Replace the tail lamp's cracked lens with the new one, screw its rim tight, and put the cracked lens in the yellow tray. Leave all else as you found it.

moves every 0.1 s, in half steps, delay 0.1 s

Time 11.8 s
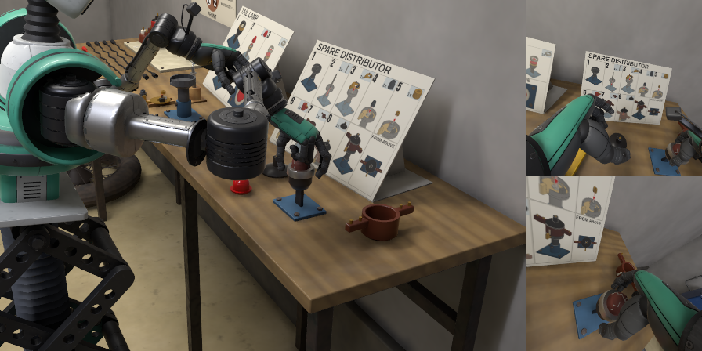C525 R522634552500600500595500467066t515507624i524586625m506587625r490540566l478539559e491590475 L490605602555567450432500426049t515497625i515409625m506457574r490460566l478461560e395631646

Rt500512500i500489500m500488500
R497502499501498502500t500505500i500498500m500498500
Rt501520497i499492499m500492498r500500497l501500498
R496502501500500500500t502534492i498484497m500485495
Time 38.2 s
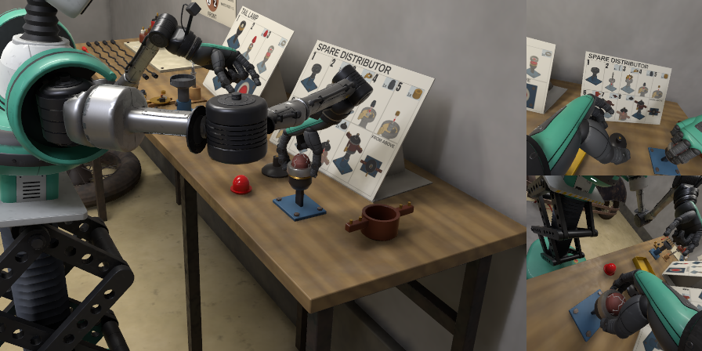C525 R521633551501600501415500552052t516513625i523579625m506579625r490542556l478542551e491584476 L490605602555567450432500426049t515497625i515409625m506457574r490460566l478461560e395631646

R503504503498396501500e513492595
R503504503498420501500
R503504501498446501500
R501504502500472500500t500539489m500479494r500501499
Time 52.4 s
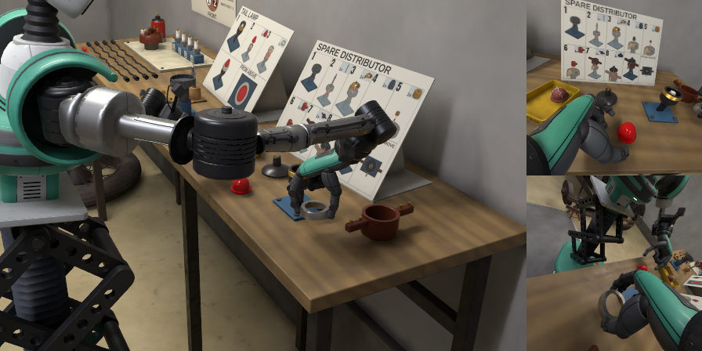C525 R527643522500600500411500545052t515513624i524579625m506580625r490543555l478542551e487586465 L482646577548571448427500432039t515490624i515416625m507456573r490460565l479461559e381641641

L522526484t500499500i500502500m500500501r500500501l500500501
L522528484t500496500i500505500m499500500r499500500l500501500
L520526484t501489499i501512499m500500498r500500498l500500498
L518524485t500499500i500501500m500500501r500500501l501500500
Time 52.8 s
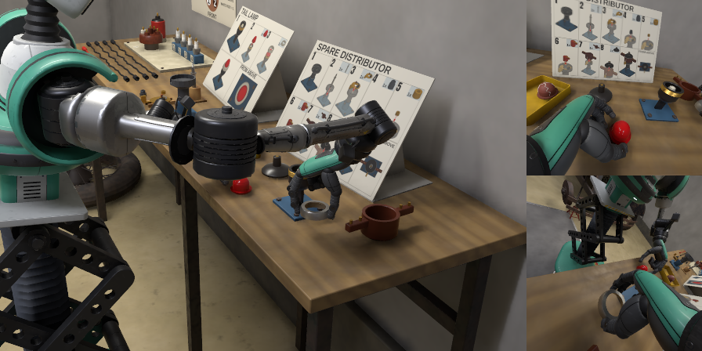C525 R527643522500600500411500545052t515513624i524579625m506580625r490543555l478542551e487586465 L487651574548571448427500432032t515486624i515421625m506456574r490460566l479461559e385643638

L512514492t500502500m500500501r500500501l500500501
L503506497
hold
Lt500497500i500503500
Lt500491500i500509500
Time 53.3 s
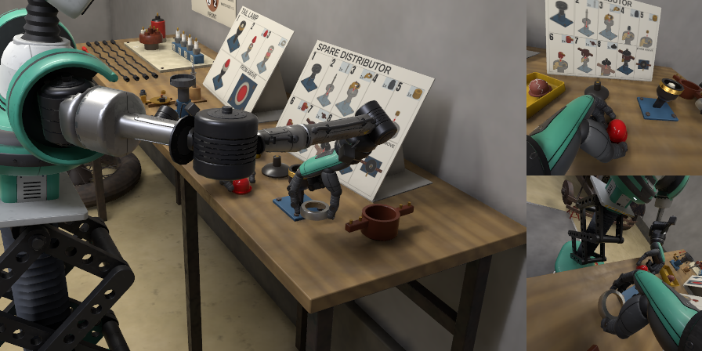C525 R528643522500600500411500545052t515513624i524579625m506580625r490543555l478542551e487586465 L489654572548571448427500432032t515486624i515421625m506456574r490460566l478461560e386644635

Lt500488500i500512500
Lt500489500i500511500
Lt500501500i500501500
Lt500494498i501509497m500500499r500500499l501499499
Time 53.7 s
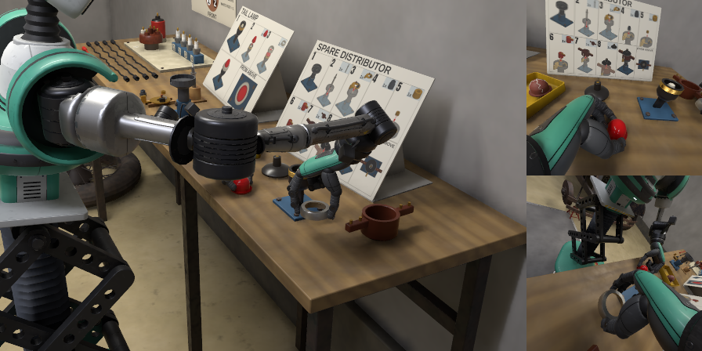C525 R527643522500600500411500545052t515513624i524579625m506580625r490543555l478542551e487586465 L489654572548571448427500432020t515478625i515429626m506457574r490460566l478461560e386644635

Lt501484496i502517495m500500497r500500497l501500497
Lt502477494i503521493l501500497
Li503520494m500500497r500500497l501500497
Lt502477494i503522494m500500497r500500497l501499497
Lm500500497r500500497
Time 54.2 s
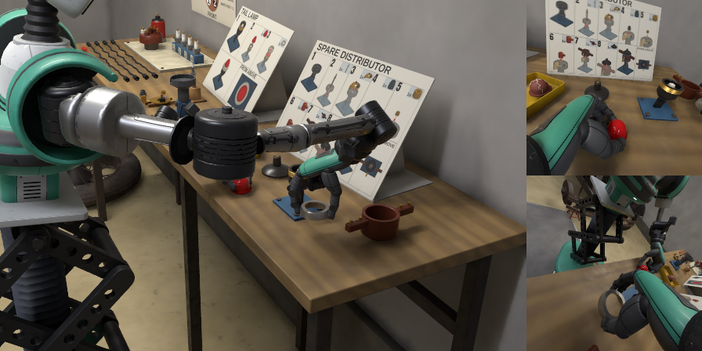C525 R528643522500600500411500545052t515513624i524579625m506580625r490543555l478542551e487586465 L489654572548571448427500432019t515477624i515431625m506456571r490460563l479461557e386644635

Lm500500497r500500497l500500498
Li503522493m500500497r500499497l500500498
L500500500
L498482501m500500497r500499498l500499498
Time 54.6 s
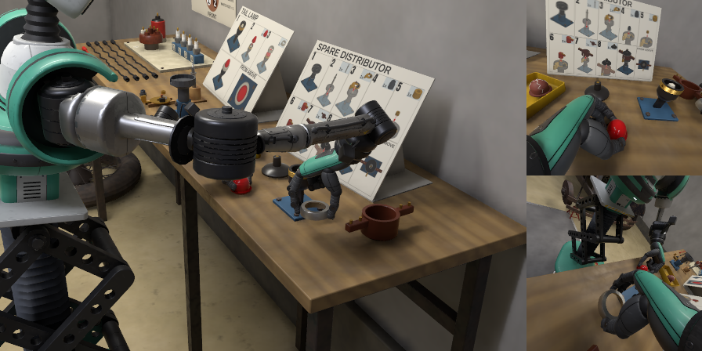C525 R527643522500600500411500545052t515513624i524579625m506580625r490543555l478542551e487586465 L489654572548571448427500432019t515477624i515432625m506456567r490460559l479460553e386644635

L498460501
L502432499e537484504
L506412498m500499498r499499499l500499499e554478502
L516400496e566474495
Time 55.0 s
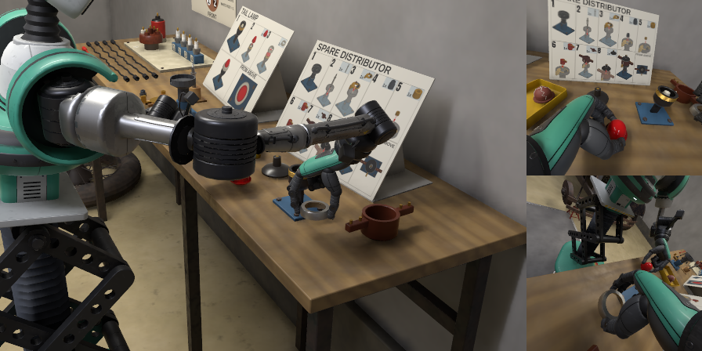C525 R527643522500600500411500545052t515513624i524579625m506580625r490543555l478542551e487586465 L489645572548571448427500432019t515477624i515432625m506456564r490459557l479459552e390643636

L530402494503502501500e577468485
L555420489503506501500r500498499e583464477
L579444482500508500500e579462472
L593470481500508500500e570466471
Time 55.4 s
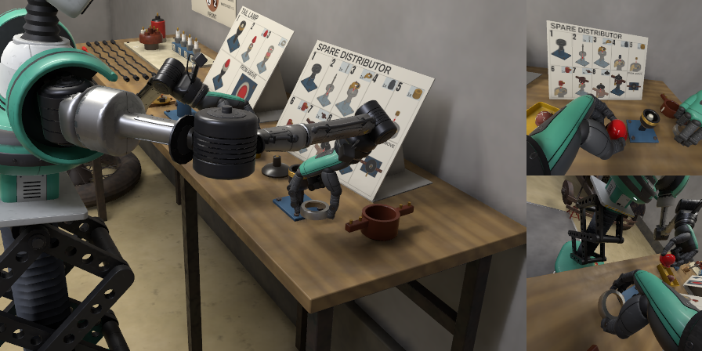C525 R527643522501600500411500545052t515513624i524579625m506580625r490543555l478542551e487586465 L496625571547572448426500433019t515477624i515432625m506455563r490458556l478458551e406636633

L591490482499508498500e555470470
L565504487499506498500
L538510493
L520512497
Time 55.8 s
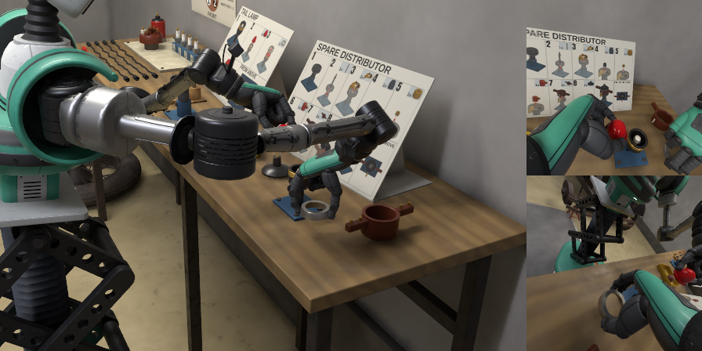C525 R528643522500600500411500545052t515513624i524579625m506580625r490543555l478542551e487586465 L514621567543572445422500438019t515477624i515432625m506455563r490457556l478458551e418630627

L510508499
hold
hold
L500502500
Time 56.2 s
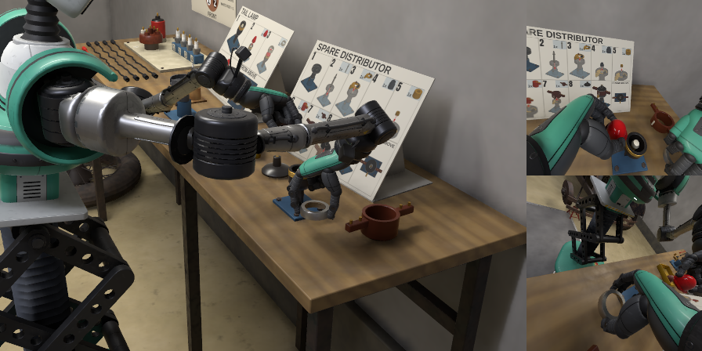C525 R528643522500600500411500545052t515513624i524579625m506580625r490543555l478542551e487586465 L517622567544571445422500438019t515477624i515432625m506455563r490457556l478458551e419630626

hold
hold
L505504483
L511506464
L517508447
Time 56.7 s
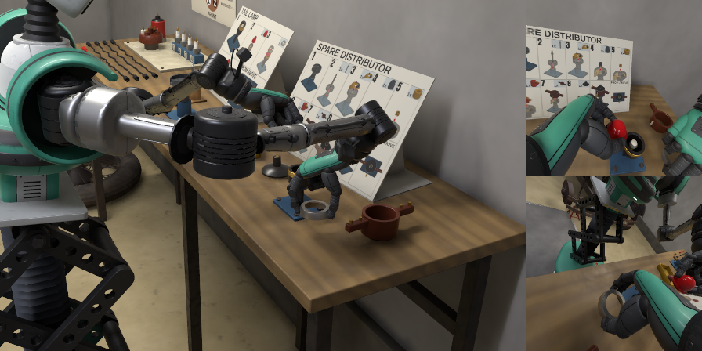C525 R527643522500600500411500545052t515513624i524579625m506580625r490543555l478542551e487586465 L518622564544571445422500438019t515477624i515432625m506455563r490457556l478458551e419630625

L519512440
L515520452
L508526474
L501528491e497504499
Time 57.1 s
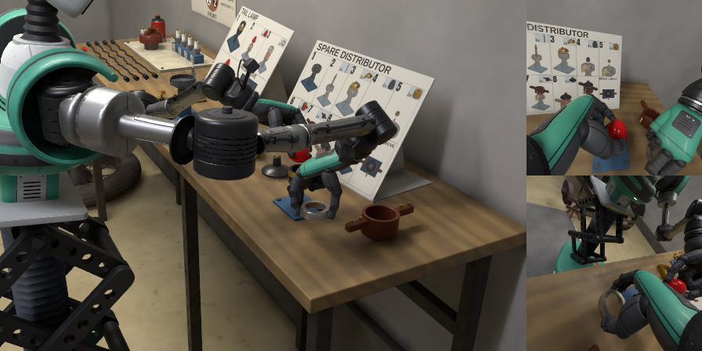C525 R528643522500600500411500545052t515513624i524579625m506580625r490543555l478542551e487586465 L522626554544571445422500438019t515477624i515432625m506455563r490457556l478458551e424630617

L499524498t501477494
L500520500
L500516500
L500514500
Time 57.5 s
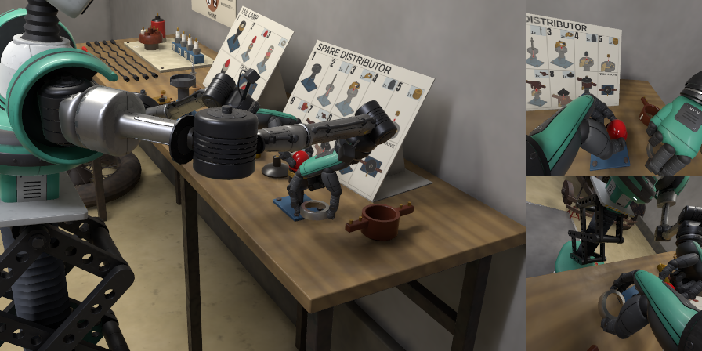C525 R528643522500600500411500545052t515513624i524579625m506580625r490543555l478542551e487586465 L522630553544571445422500438019t514477624i515432625m506455563r490457556l478458551e423631616

L498512501
L498508501
hold
hold
L500502500500500500500
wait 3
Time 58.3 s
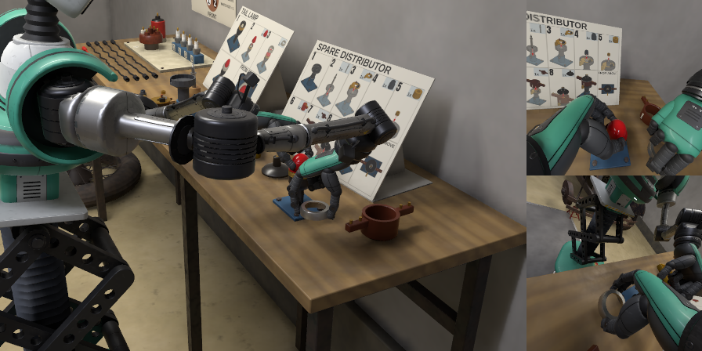C525 R527643522500600500411500545052t515513624i524579625m506580625r490543555l478542551e487586465 L522631553544571445422501438019t515478624i514431625m506455563r490457556l478458551e422632616

Lt500486497i502513497
L500504500t500498500i500502500
L501506502t500501500i500499500
Lt500501500i500499500
L500506500501500502500t500501500i500498500
Lt499502500i500498500
Lt499507500i500492500m500501503r500502502l500501502
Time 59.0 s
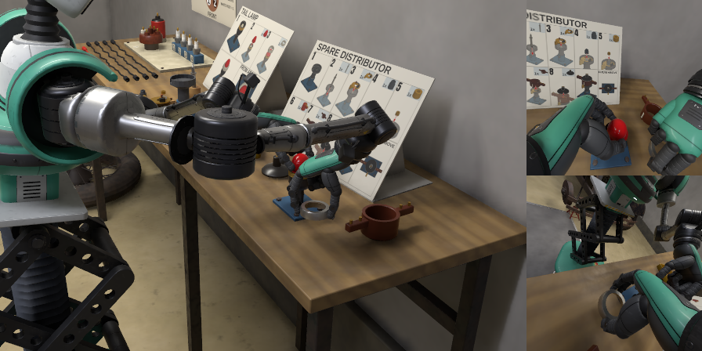C525 R527643522500600500411500545052t515513624i524579625m506580625r490543555l478542551e487586465 L522632553544571445422500438023t515480625i514429626m506455563r490457556l478458551e422632616

Lt500506500m500501507r500501504l500501503
Lt500503500m500502507r500503504l501503504
Li501499500m500500506r500501506l501501505
R500494500500498500500 Lt500499500m500500505r500500504
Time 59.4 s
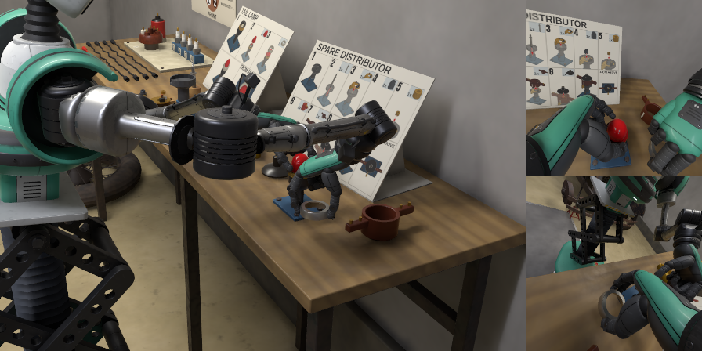C525 R527643522500600500411500545052t515513624i524579625m506580625r490543555l478542551e487586465 L522632553544571445422500438031t515486625i514421626m506457570r490459560l478461555e422632616

R500476500500492500500 Lr500500504l500500503
R499452503500486500500 L498500501r500500502
R499426503498478501500 Lr500500502l500500502
R498412513498472501500 L496496506t501501500i500499500r500500501
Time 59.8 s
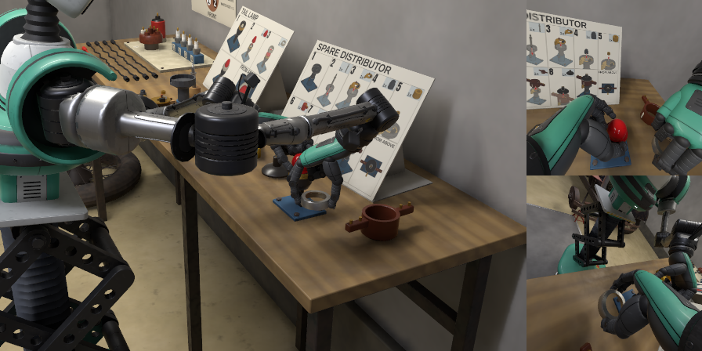C525 R527635522500600500407500538052t515513624i524579625m506580625r490543555l478542551e487584466 L522632553544571445422500438031t515485625i515422626m506457574r490459565l478461558e422632616

R493420539498466501500e514466546 L490486514
R486440567498464501500e519466565 L480474526t500503500i500497500
R481466590498466501500 L469458543
R480490599500468500500 L459450557497498499500t500504500i500496500
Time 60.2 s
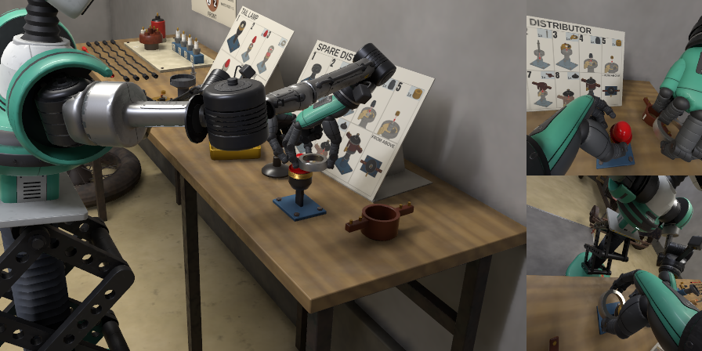C525 R525619532500600500401500513052t515513624i524579625m506580625r490543555l478542551e491578475 L518627557544571445422500438033t515487625i515420626m506457574r490459566l478461560e421632619

R481510594500466500500 L450454569497496499500e474490558
R484526574500468500500e508496576 L449458576499494498500t500504500i500496500e469484567
R491544539500474500500 L448462580499492498500e463490562
R497550510500480500500 L447466583497492499500t500504500i500496500e456496554
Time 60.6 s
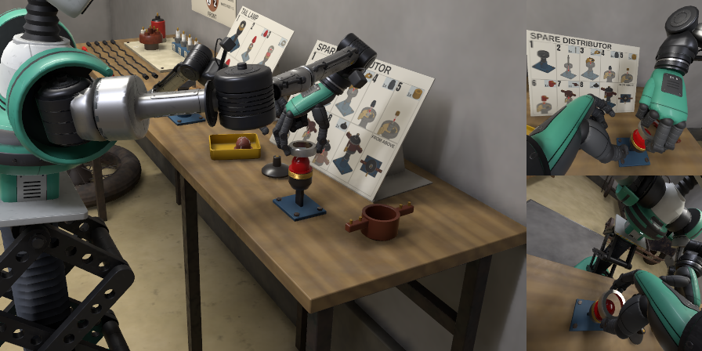C525 R522622550500600500401500489052t515513624i524579625m506580625r490543555l478542551e494577493 L508616572547570446424501435040t515491625i515415626m506457574r490459566l478461560e415630631

R499544498500488500500 L446468581497492499500e451496552
R501530497500494500500 L448468580497492499500t500504500i500496500
R500522500 L449470578497492499500
R498518501 L455474569497494499500t500503500i500498500
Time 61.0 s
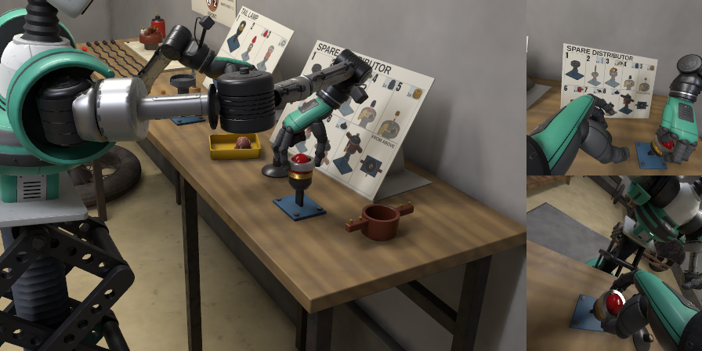C525 R522631550499600500402499481052t515513624i524579625m506580625r490543555l478542551e494580497 L497609590552568448429501430046t515495625i515411626m506457574r490459566l478461560e404629642

R500518500 L466480555498496501500
R499516498 L479488535498496501500
R499508498502498499500 L491496516
R500506500i497480496m500480495
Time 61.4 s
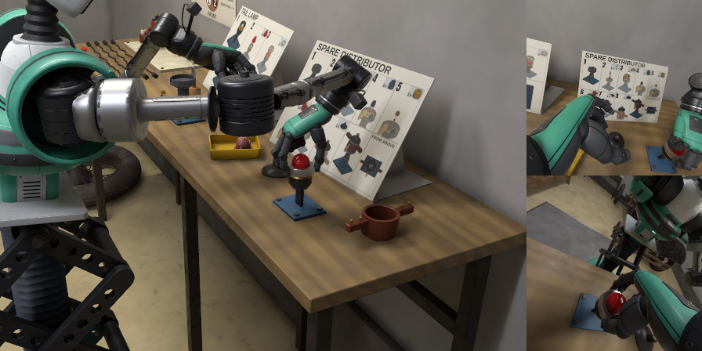C525 R522633551500600500402500481052t515513624i524579625m506579625r490543555l478542551e494582496 L490604600554567449431500427049t515497625i515410626m506457574r490459566l478461560e396628647

hold
L500502500
R500506500500506500500t502534491i498483497m500483496
R501504504499522498500t502528494i498486498m501486497
R502504506499544498500t501523496i498488499m501488498
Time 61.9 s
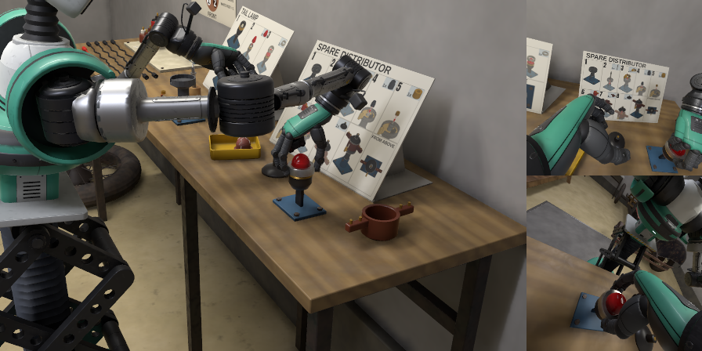C525 R522633551500600500402500482052t515513624i523579625m507580625r490543555l478542551e494582496 L490604600554567449431500427049t515497625i515410626m506457574r490459566l478461560e396628648

R501506504502574499500t501520497i498489499m500490498e498502448
R503506501502596499500t500519498i499490499
R503506501501604497500t499520497i499489499e483496404
R503508501501604497500t500524496i498487498m500487498
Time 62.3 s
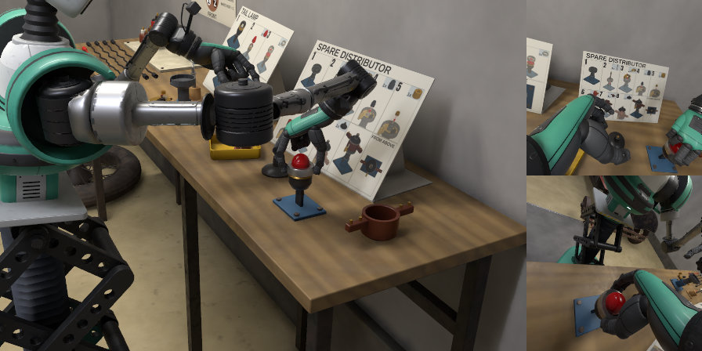C525 R522633551500600500405500531053t516512624i523580625m507580625r490543555l478542551e493583485 L490604600554567449431500427049t515497625i515410626m506457574r490459566l478461560e396628648

R503508501502606499500t500529494i498484498m500485497
R503508501502606499500t500531493i498483497m499484497e462494407
R503508501501604497500e460488419
R503506501501592497500i498484498e464492436
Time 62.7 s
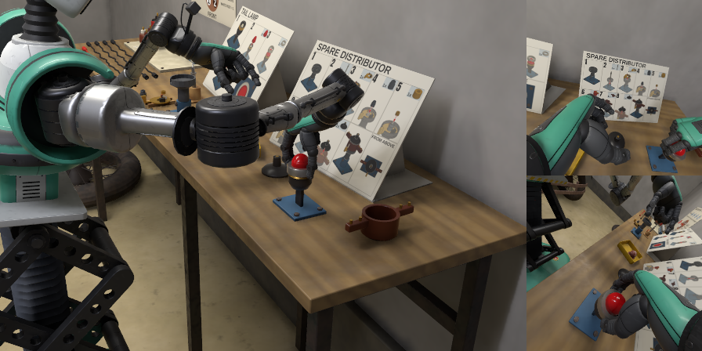C525 R522633551500600499454500589052t516512624i523579625m508580625r490543555l478542551e487582465 L490604600554567449431500427049t515497625i515410626m506457574r490459566l478461560e396628648

R502506499502564499500
R502506499502542499500t501530494i498486498m500486497
R503506501500532500500t501528494
R502506499500530500500t501527495i498487498m500487497
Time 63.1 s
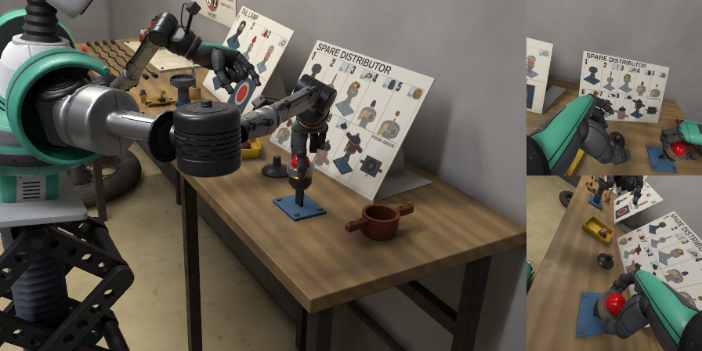C525 R521633551500600500503500600052t515512624i523578626m507579625r490543555l478542551e481581455 L490604600554567449431500427049t515497625i515410626m506457574r490459566l478461560e396629648

R502506499500530500500t501526495i498488498m500488497
R502506499499530498500t501525496m500488498
R502506499499530498500i498489499m500489498
R504506499500530500500t502525496e497490497
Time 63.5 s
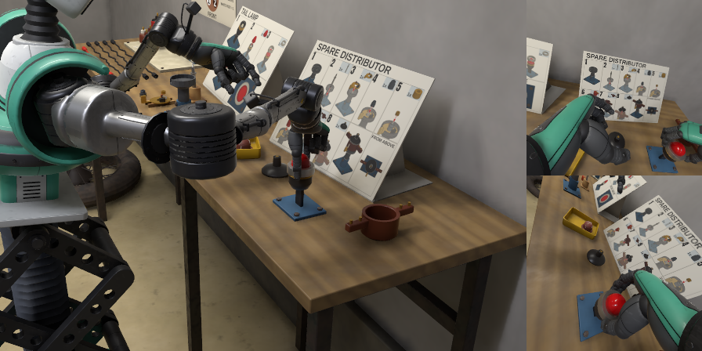C525 R522633551500600500525500597052t514512624i523578625m508579625r490543555l478542551e480580453 L490604600554567449431500427049t515497625i515410626m506457574r490459566l478461560e396629648

R504506499500530500500 Le499494504
R502506499500530500500t502526495i499488498m499488497
R502506499500530500500t501527495
R501506497498530501500i499487498m499487497
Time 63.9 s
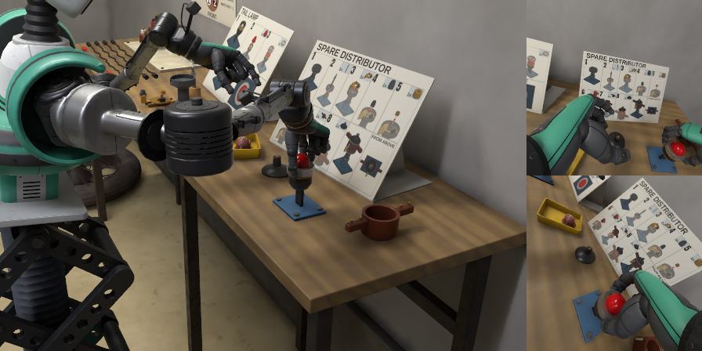C525 R522633551500600501546499589053t515512624i523578626m508579625r490543555l478542551e479579452 L490604600554567449431500427049t515497625i515410626m506457574r490459566l478461560e396628648

R501506497498530501500t502528494i498487498
R502506499500536500500m500486497
R499506498500558500500
R501506497498582501500
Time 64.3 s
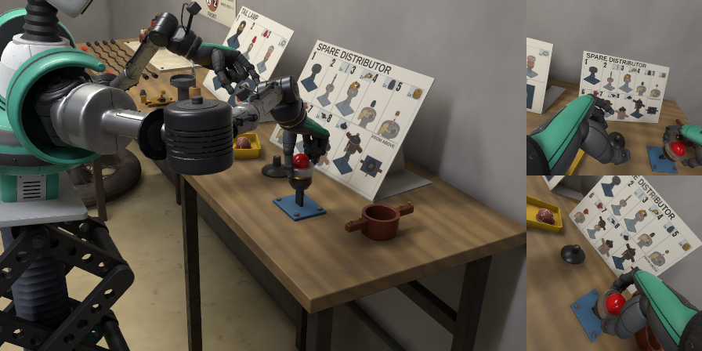C525 R522633551500600501565499576052t515512624i523578626m507579625r490543555l478542551e479578452 L490604601554567449431500427049t515497625i515410626m506457574r490459566l478461560e396628648

R502506499498596501500e532480552
R499506498500602500500
R501504497499604498500e539474586
R501504497497606499500t501526495m499486497
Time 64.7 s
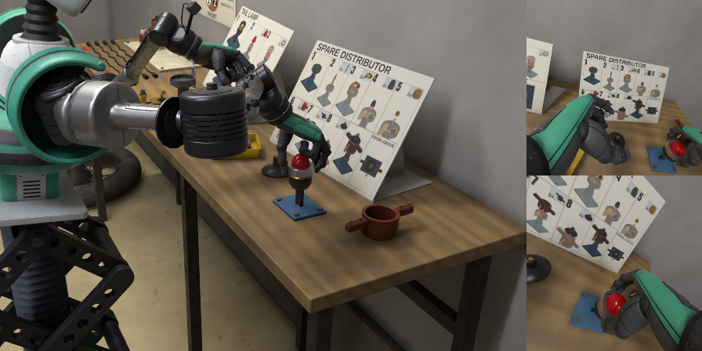C525 R522633551500600501598500519052t515513624i523579626m508580625r490543555l478542551e485575462 L490604600554567449431500427049t515497625i515410626m506457574r490459566l478461560e395627648

R501504497498606501500
R499504498500602500500t501521497i499490499m499489498e525496593
R499504498499580498500t500508500i500496500m500496500
R499504498498554501500t500499500i500501500m501500500e506482551
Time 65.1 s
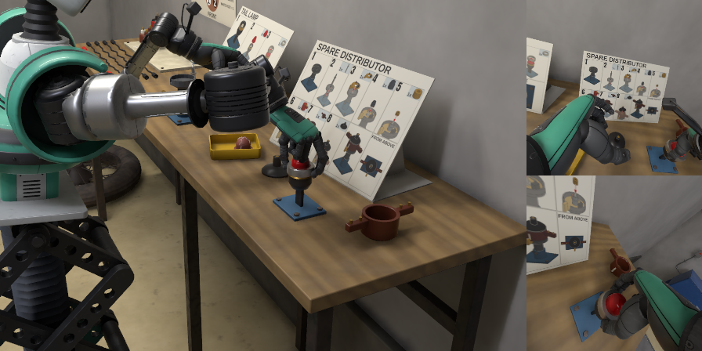C525 R522634551500600501583500444052t515512624i523579626m507580625r490543555l478542551e491573481 L490604601554567449431500427049t515497625i515410626m506457574r490459566l478461560e395628648

R499504498499530503500t500499500m501501500
Rt500499500i499502500m500502500
Rt501499500i500502500m500502500
R500502500t500496500i500505500m500505500r500500501l500500501
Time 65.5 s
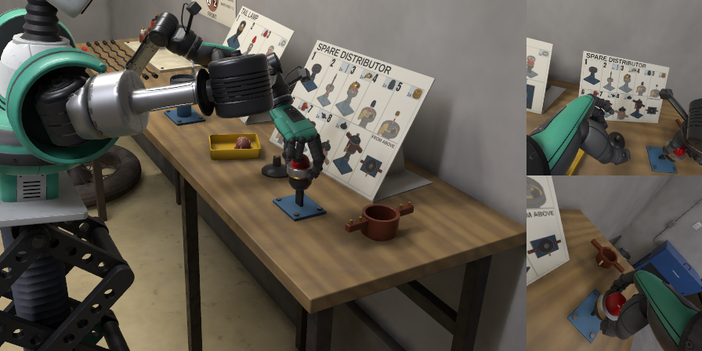C525 R522634551500600500565500424057t515510624i523581626m508582626r490543555l478542551e492571488 L490604600554567449431500427049t515497625i515410626m506457574r490459566l478461560e395628648

Rt500496500i500505500m499505500r500499504l501498503
Rt500498500i500504500r500497505l501498506
R500500500499498498500r500498506l500499503
R500500500500486500500l501498503
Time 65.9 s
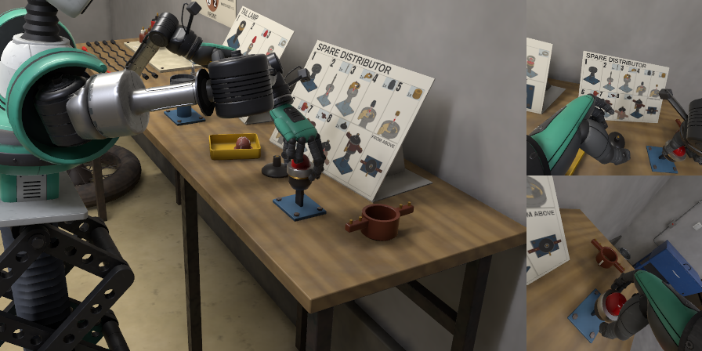C525 R522634551500600500566500425066t515506624i523586626m507587626r490541559l478540554e492571488 L490604600554567449431500427049t515497625i515410626m506457574r490459566l478461560e395628648

R500498500500468500500l501499503
R500498500500438500500t500501500r500500502l501499503e489490446
R499500498501412502500r500500502
R497502499501400502500r500500502l500500501e474504410
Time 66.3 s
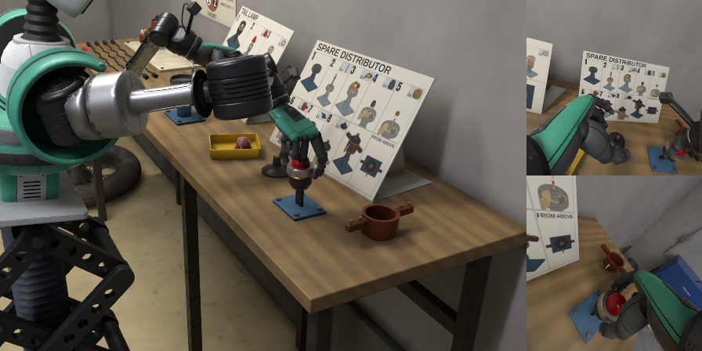C525 R522633551500600500583500444066t515506624i523587626m507587626r490540564l479539558e491570483 L490604601554567449431500427049t515497625i515410626m506457574r490459566l478461560e396628648

R497502499500396500500r500500502l500500501
R498502501500396500500
R498502501501398502500e462522418
R498502501503400501500
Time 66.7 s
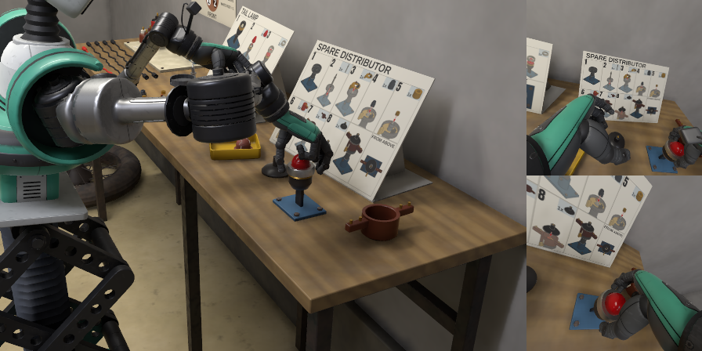C525 R522633551500600499599500517065t515507624i523587626m507587626r490540566l479539559e485573463 L490604600554567449431500427049t515497625i515410626m506457574r490459566l478461560e396628648

R500502500503404501500
R501504497503408501500
R502502499503412501500
R503502501503414501500
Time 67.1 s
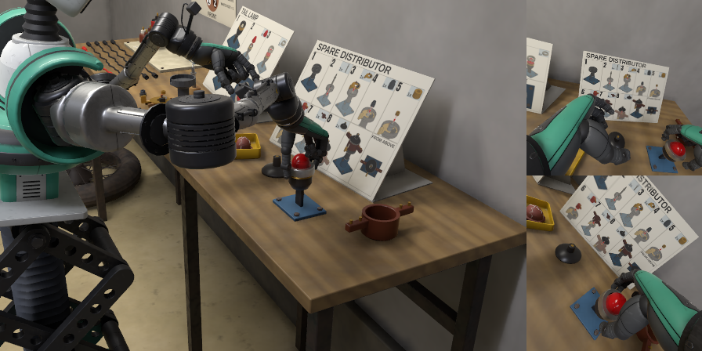C525 R522633551500600499563501578065t515507624i523587626m507587626r490540566l479539560e479577453 L490604600554567449431500427049t515497625i515410626m506457574r490459566l478461560e395628648

R503500501503414501500
R502502499501414502500
R500502500501408502500
R501502502501402502500
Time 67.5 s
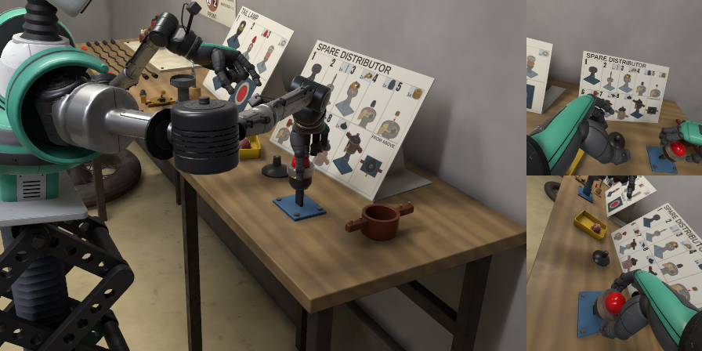C525 R522633551501600499503501600065t515507624i523587626m507587626r490540566l479539560e482579456 L490604600554567449431500427049t515497625i515410626m506457574r490459566l478461560e395628648

R501502502499398503500
R501502502499396503500e541504591
R501500502499396503500
R500500500498396501500e527496599
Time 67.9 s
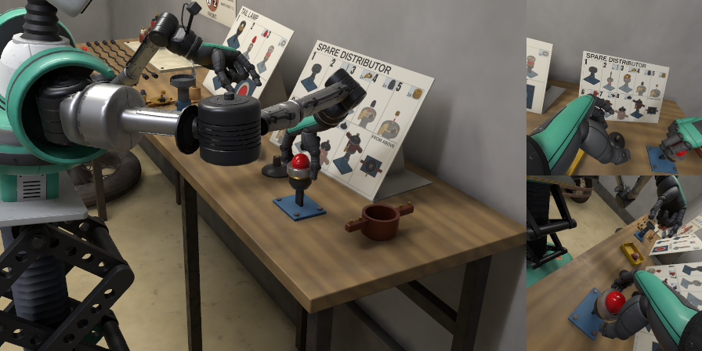C525 R522633551500600500433500575065t515507624i523587626m507587626r490540566l479539560e490582471 L490604600554567449431500427049t515497625i515410626m506457574r490459566l478461560e395628648

R500500500498396501500e519486601
R500500500496400501500t500503500m500498499
R500500500496420499500t500509500i500494499m500492499
R500500500497446499500t500506500i500490500m500489500
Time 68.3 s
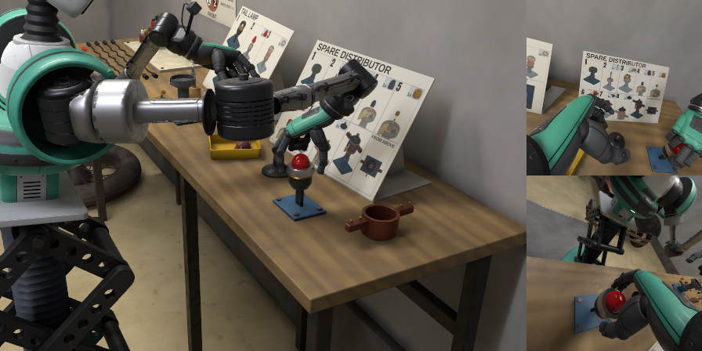C525 R522633551500600501400500507064t515508624i523587626m507586625r490540566l479539560e494581491 L490604600554567449431500427049t515497625i515410626m506457574r490459566l478461560e396628648

R500502500497484499500t500505500i500490500m500495500
R499504498497522499500t500505500i500498500m500498500e501494491
R501504497499562498500t501520497i499492499m499492498r500501498l500501498
R502504499500590500500t503535492i499485498m499485496r500500497l501500497
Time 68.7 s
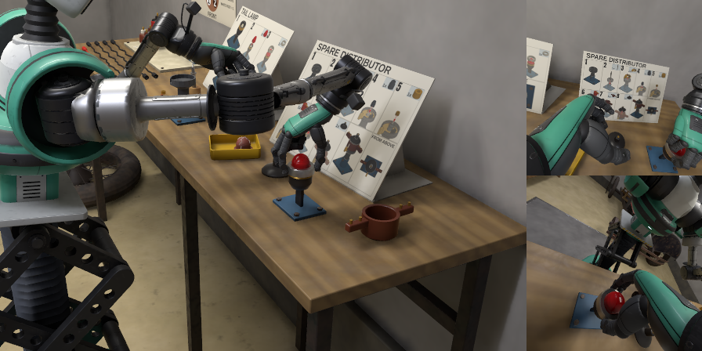C525 R522633551500600500400500492055t515512624i524581626m507581625r490540566l479539560e494580495 L490604600554567449431500427049t515497625i515410626m506457574r490459566l478461560e396628648

R502504499500602500500t504539489i499482497m499482495r500500497l501500497e488500413
R499504498502604499500t504539489i498479497m500480495r500500497l501501497
R497504499502604499500r500500497l501500498
R498506501502604499500t504536490i498481497m500481495r500500497l500500498e463494403
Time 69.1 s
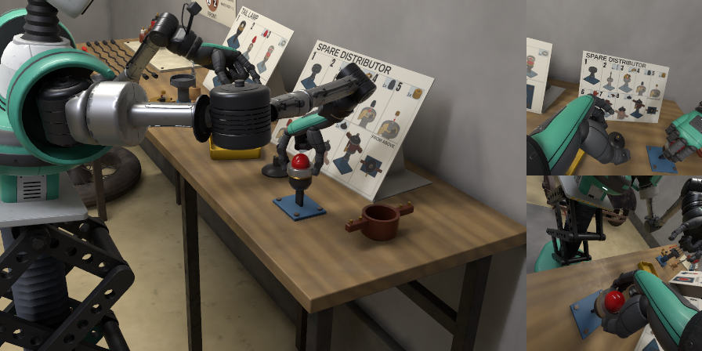C525 R522633551500600500419501558052t515515624i524581625m506581625r490540563l479540556e492581478 L490604600554567449431500427049t515497625i515410626m506457574r490459566l478461560e396628648

R500506500502606499500t504534491i499483497m499484496r500500497l500500498
R497504499502604499500t503530493i499486498m499486497l500500498
R498504501502600499500t503527494i498487498m500488497r500501497l500501498e464488441
R498504501502594499500t503525495i498488498l500501498
